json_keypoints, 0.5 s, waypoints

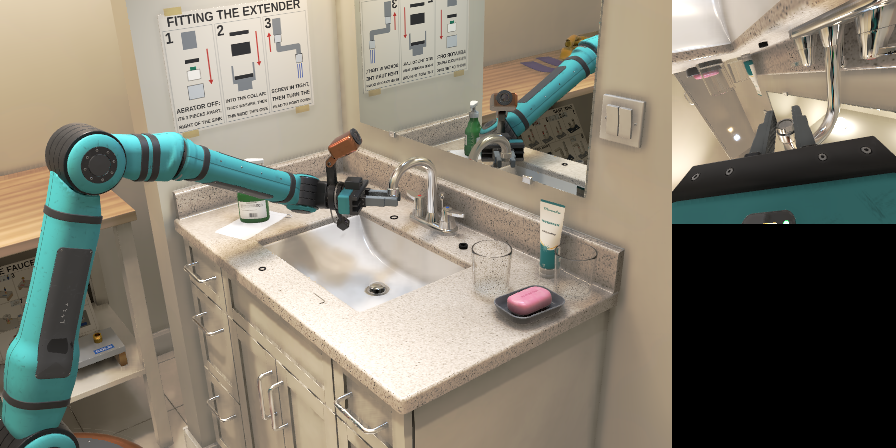R 727 559 103, 100 -8 -1, 8 100 1, 23. Base. Camera 927 -971 733, -20 89 -41, 98 19 -6
{"arm": {"points": [607.5, 569.2, 103.9, 725.3, 537.9, 102.9, 728.9, 580.6, 103.2]}, "base": [0.0, 0.0, 0.000]}

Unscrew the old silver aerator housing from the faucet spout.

{"arm": {"points": [626.9, 627.6, 105.5, 720.1, 551.4, 105.2, 731.4, 567.8, 105.2]}, "base": [-0.2, -0.3, -0.001]}
